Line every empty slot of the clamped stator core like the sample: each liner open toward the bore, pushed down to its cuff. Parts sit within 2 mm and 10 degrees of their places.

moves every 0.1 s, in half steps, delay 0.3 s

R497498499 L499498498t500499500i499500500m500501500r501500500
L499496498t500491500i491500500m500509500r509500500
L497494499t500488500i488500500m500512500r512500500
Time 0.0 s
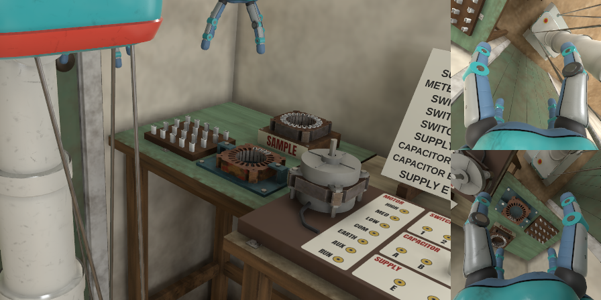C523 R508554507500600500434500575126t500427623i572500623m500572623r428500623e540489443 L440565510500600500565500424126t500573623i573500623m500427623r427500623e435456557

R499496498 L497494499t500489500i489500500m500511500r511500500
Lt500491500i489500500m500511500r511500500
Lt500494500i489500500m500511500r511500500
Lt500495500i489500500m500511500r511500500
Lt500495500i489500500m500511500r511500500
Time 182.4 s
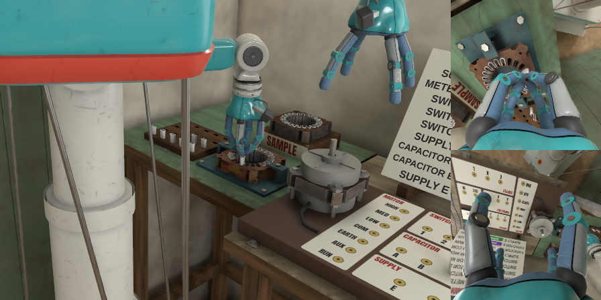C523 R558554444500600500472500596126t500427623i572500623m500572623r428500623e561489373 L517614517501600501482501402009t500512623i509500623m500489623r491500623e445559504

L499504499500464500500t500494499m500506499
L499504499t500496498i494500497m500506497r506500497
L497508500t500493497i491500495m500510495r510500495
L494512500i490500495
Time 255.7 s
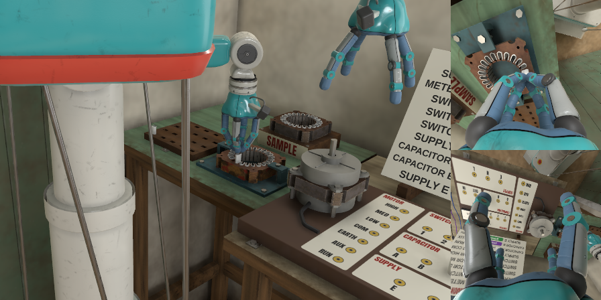C523 R558554444500600500472500596126t500427623i572500623m500572623r428500623e561489373 L514614519501600500480500402005t500509624i507500624m500491624r493500624e442558511

L497508500t500494496m500510495r510500495
L497512497
L494516497t500494497r509500496
L492522497
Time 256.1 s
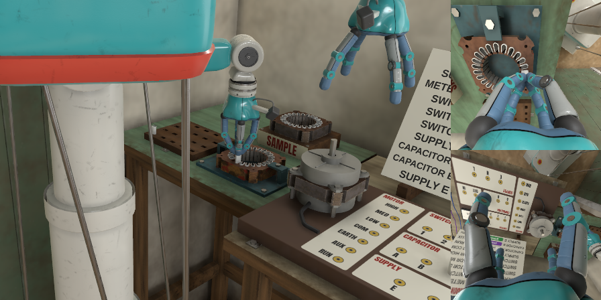C523 R558554444500600500472500596126t500427623i572500623m500572623r428500623e561489373 L514615519501600500502500400002t500508624i506500625m500492624r493500624e442559505

L492528497
L493532498
L494532497m500508496r508500496
L494530497i493500496
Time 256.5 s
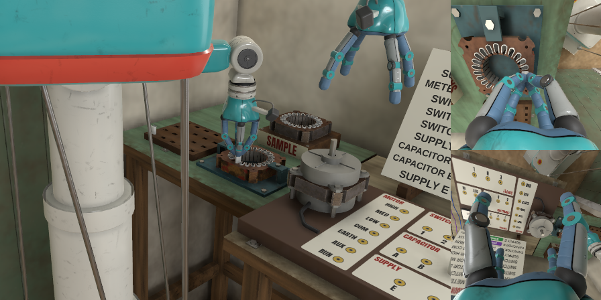C523 R557554444500600500472500596126t500427623i572500623m500572623r428500623e561489373 L514616519502600501502501400002t500508624i505500624m500493624r494500624e442559505

L494530497t500495497
L493530498r507500496
L493528498
L493530498m500507496
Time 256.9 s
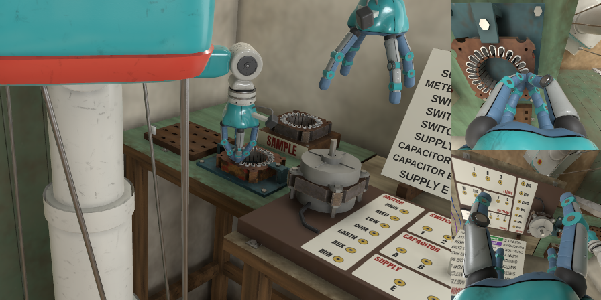C523 R557554444500600500472500596126t500427623i572500623m500572623r428500623e561489373 L514620519501600501502501400002t500508624i505500624m500493624r495500624e443560504

hold
L493530498m500507497
Li494500497r506500497
hold
L493528498
L493514498t500495497m500506497
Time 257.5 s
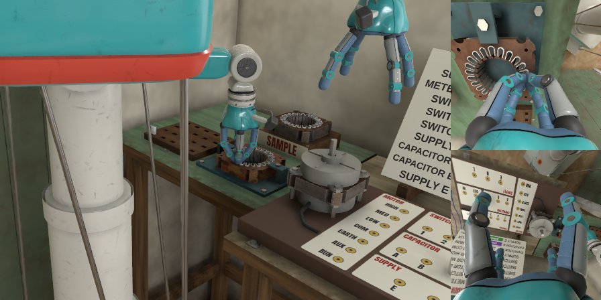C523 R557554444500600500472500596126t500427623i572500623m500572623r428500623e561489373 L514620519502600501502501400002t500508624i506500623m500493623r494500623e443560504

L493500498t500496497
L491478502499500501500t500499498i499500498m500502498r501500498
L485460508500496500500t500505499i507500499m500494499r494500499e485496513
L468468527500488500500t500509500i512500500m500489500r488500500e471496516
L445488550500478500500i512500500
L422496577500466500500i508500501m500493501
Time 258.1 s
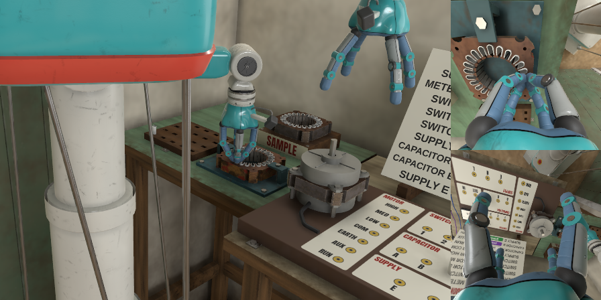C523 R558554444500600500472500596126t500427623i572500623m500572623r428500623e561489373 L514619519501600500502500400003t500508623i506500623m500492623r494500623e442560504

L404498593500458500500
L395498599501454499500i501500500m500499500r499500500
L392498601501454499500m500501500
L394498600501454499500t500499500i499500500r501500500
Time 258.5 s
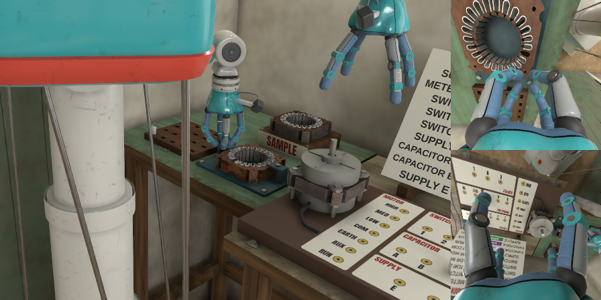C523 R558554444500600500472500596126t500427623i572500623m500572623r428500623e561489373 L503615529501600501518501402021t500517623i517500623m500482623r483500623e433559507

L394500600501454499500
L405504589501458499500
L420508573500466500500m500501500
L447506549500478500500i499500500r501500500
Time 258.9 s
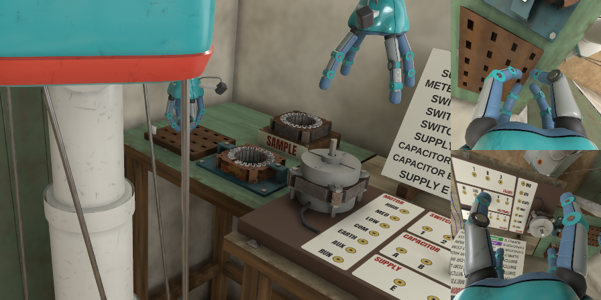C523 R558554444500600500472500596126t500427623i572500623m500572623r428500623e561489373 L480615551502600502551501414022t500517623i518500623m500482623r482500623e420556509

L473504524500488500500
L490500509e495494507
hold
hold
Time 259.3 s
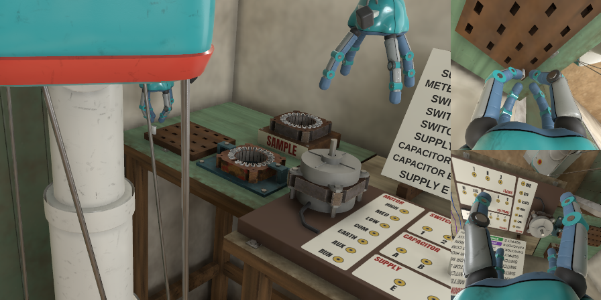C523 R557554444500600500472500596126t500427623i572500623m500572623r428500623e561489373 L463616567502600502571500429020t500516623i517500623m500483623r483500623e415553511

hold
hold
hold
hold
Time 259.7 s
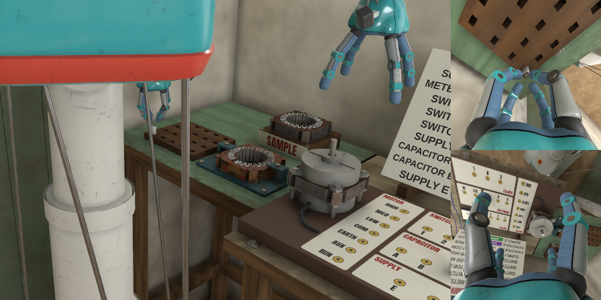C523 R558554444500600500472500596126t500427623i572500623m500572623r428500623e561489373 L462616568502600502572500431020t500516623i516500623m500483623r484500623e415552512

L500518500500500497500
L500534500502498496500
L501532499502498496500
L500520500t500496500i496500500m500505500r504500500
L500510500t500495500i495500500r505500500
Lt500495500i495500500m500506500r505500500
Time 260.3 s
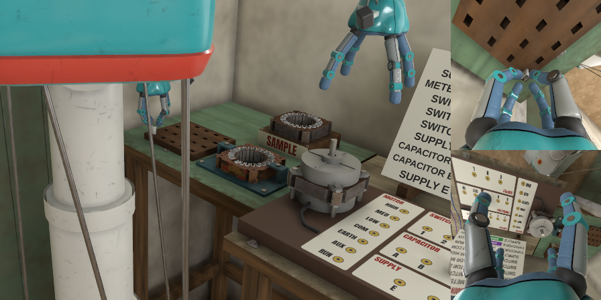C523 R558554444500600500472500596126t500427623i572500623m500572623r428500623e561489373 L462620568503600502572499431020t500516623i516500623m500483623r484500623e416553512

Lt500495500i495500500m500506500r506500500
Lt500499500i495500500m500501500r506500500
Li495500500m500501499r501500500
Li494500500r500500499
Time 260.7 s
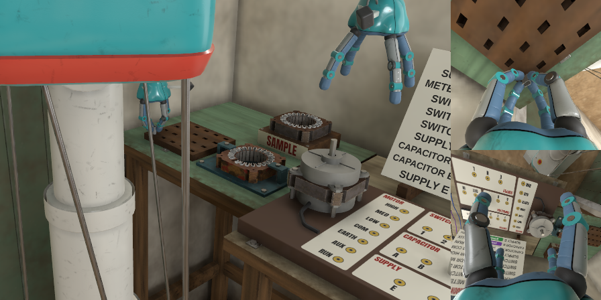C523 R558554444500600500472500596126t500427623i572500623m500572623r428500623e561489373 L462624569504600503573499431012t500512623i513500623m500487624r487500624e417553511

Li494500500
Lt500496498i496500497m500506497r507500497
Lt500495497i496500496m500508496r510500496
Lt500495498m500508497
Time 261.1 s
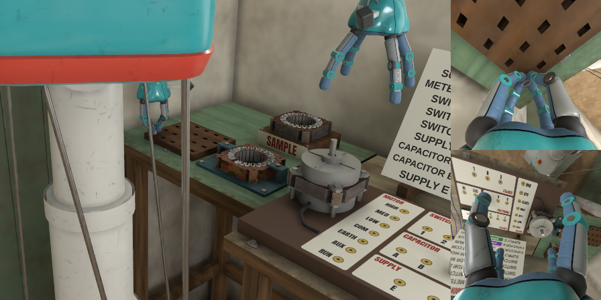C523 R558554444500600500472500596126t500427623i572500623m500572623r428500623e561489373 L462624568504600503573499431012t500512624i508500624m500487624r489500624e417553511

L499494499m500507497r508500496
L500486500i496500498r508500497
L500472500m499506497
L500456500m499506497
